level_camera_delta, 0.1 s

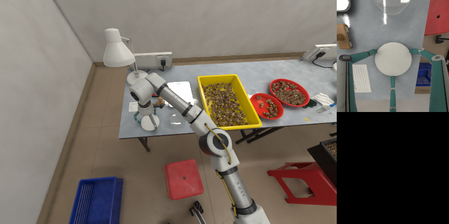R -113 681 321, 0 100 -1, -43 -1 -90, 110, tips 0 -60 199, 54 31 199, -54 31 199. Base. Camera 693, 0 87 50, 100 0 0

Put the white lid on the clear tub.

R500483500500500500485t500506500i492495500m508496500 B500500500
